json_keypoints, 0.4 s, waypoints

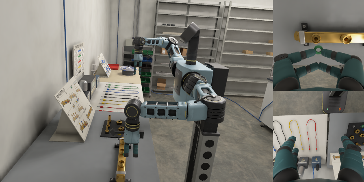R 363 -305 300, 0 0 -100, 0 100 0, 112, tips 19 -66 131, 19 66 131, -19 66 131, -19 -66 131. L 384 485 98, 0 -1 -100, 3 -100 1, 10, tips 19 13 109, 19 -14 109, -19 -6 108, -19 6 108. Base. Camera 396 1271 639, -2 -95 -30, -100 0 7
{"right": {"points": [363.1, -305.0, 420.0, 362.8, -370.8, 299.9, 363.0, -239.1, 300.0], "thumb": [18.6, -65.9, 131.2], "index": [18.6, 65.7, 131.2], "middle": [-18.6, 65.7, 131.2], "ring": [-18.6, -65.7, 131.2]}, "left": {"points": [384.0, 485.9, 218.0, 384.8, 469.5, 98.1, 384.0, 499.9, 97.8], "thumb": [18.6, 13.0, 108.7], "index": [18.6, -13.6, 109.0], "middle": [-18.6, -5.9, 107.6], "ring": [-18.6, 5.8, 107.5]}, "base": [0.0, 0.0, 0.000]}

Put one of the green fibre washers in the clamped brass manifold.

{"right": {"points": [363.1, -305.1, 419.9, 362.8, -370.9, 299.9, 363.0, -239.2, 300.0]}, "left": {"points": [384.2, 491.0, 217.0, 384.9, 480.9, 97.0, 384.3, 500.9, 97.0], "thumb": [18.6, 10.9, 107.6], "index": [18.6, -9.5, 107.0], "middle": [-18.6, -4.9, 107.6], "ring": [-18.6, 4.8, 107.6]}}
